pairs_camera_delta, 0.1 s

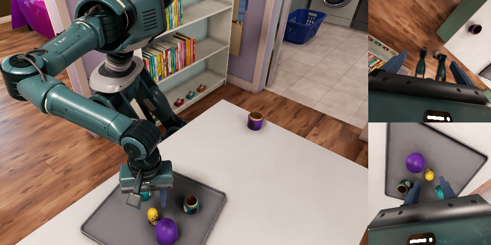R -80 192 659, 1 77 64, -99 7 -7, 48. L 217 -408 1014, 2 77 64, -28 62 -73, 110. Base. Camera 660, -1 -77 -64

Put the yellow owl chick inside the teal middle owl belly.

R: position x=+1 y=+16 z=+12 rotation rx=+0.0 ry=+0.4 rz=+0.3 | L: position x=+0 y=+0 z=+0 | base forward=+0 left=+0 turn_left=+0.0
